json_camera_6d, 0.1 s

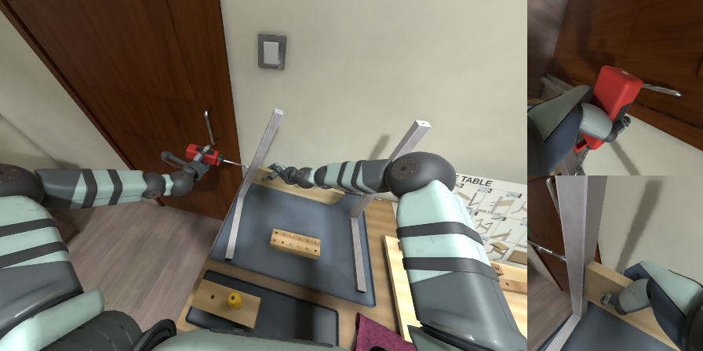R 3 4 719, -77 41 49, 8 -71 70, 9, tips 13 25 104, 18 47 105, 4 47 104, -12 48 102. L -203 -100 666, 44 -82 37, 27 -27 -92, 9, tips 19 -27 101, 18 -51 104, 3 -45 101, -10 -53 101. Base. Head 6 48. Camera 700, 0 -67 -74
{"right": {"position": [0.003, 0.004, 0.719], "rotation": [-0.636, -0.576, -0.513, 0.076, -0.708, 0.702], "gripper": 0.009, "thumb": [0.013, 0.025, 0.104], "index": [0.018, 0.047, 0.105], "middle": [0.004, 0.047, 0.104], "ring": [-0.012, 0.048, 0.102]}, "left": {"position": [-0.203, -0.100, 0.666], "rotation": [-0.854, -0.510, -0.104, 0.274, -0.270, -0.923], "gripper": 0.009, "thumb": [0.019, -0.027, 0.101], "index": [0.018, -0.051, 0.104], "middle": [0.003, -0.045, 0.101], "ring": [-0.010, -0.053, 0.101]}, "base": [0.000, 0.000, 0.000], "head": [0.097, 0.835]}

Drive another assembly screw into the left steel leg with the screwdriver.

{"right": {"position": [-0.001, 0.004, 0.720], "rotation": [-0.628, -0.583, -0.515, 0.081, -0.708, 0.702], "gripper": 0.000, "thumb": [0.019, 0.072, 0.074], "index": [0.016, 0.022, 0.091], "middle": [0.004, 0.028, 0.092], "ring": [-0.010, 0.042, 0.099]}, "left": {"position": [-0.199, -0.100, 0.667], "rotation": [-0.854, -0.510, -0.104, 0.272, -0.268, -0.924], "gripper": 0.000, "thumb": [0.020, -0.062, 0.083], "index": [0.014, -0.019, 0.087], "middle": [0.004, -0.042, 0.100], "ring": [-0.010, -0.048, 0.100]}, "base": [0.000, 0.000, 0.000], "head": [0.097, 0.835]}
